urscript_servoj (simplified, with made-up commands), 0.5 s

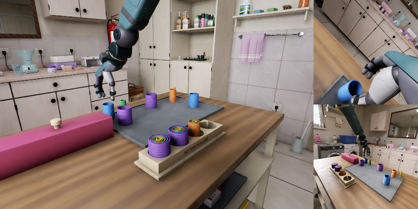R joints -8 75 63 5 0, 766 118 99, 0 0 -100, 99 14 0, 51, tips 15 14 125, 23 80 125, 6 80 125. Torso joints 808. Camera 138 417 274, 72 -62 -30, -66 -75 -2
servoj([-0.1446, 1.3014, 1.1072, 0.0857, 0.0022])
rq_move(119)
set_thumb([0.015, 0.014, 0.125])
set_index([0.023, 0.080, 0.125])
set_middle([0.006, 0.080, 0.125])
set_torso([0.808])

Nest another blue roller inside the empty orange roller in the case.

servoj([-0.1444, 1.3778, 1.0519, 0.0639, 0.0019])
set_thumb([0.016, 0.013, 0.125])
